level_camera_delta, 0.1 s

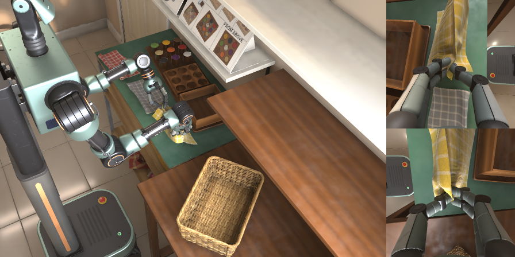R -16 1383 1169, -3 94 35, 85 -16 50, 0, tips 0 -4 142, 12 7 146, -12 7 144. L -111 1382 1331, 37 85 -37, -85 16 -50, 0, tips 0 5 146, 12 -7 148, -12 -7 148. Base. Camera 1484, 2 76 65, 100 -3 0

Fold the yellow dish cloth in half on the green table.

R489487497503500501500t500522487i500478488m500482491 L488488496499500499500t500469478i500528483m500529483
